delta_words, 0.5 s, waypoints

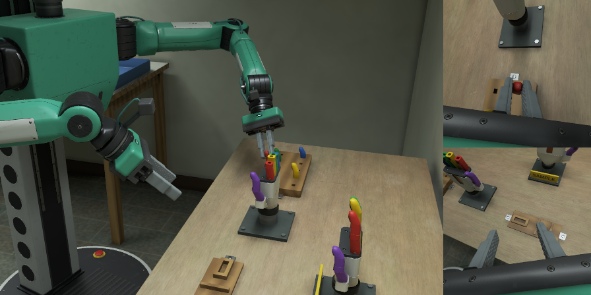R -94 423 815, 69 71 17, 23 0 -97, 58. L 131 541 1232, 10 73 -68, -89 38 27, 14. Base. Camera 1431, 0 39 92, 100 -1 0

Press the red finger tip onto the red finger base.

R right 0 L right 5 up 116 near 82 tipaway 0 close 14 B500500500
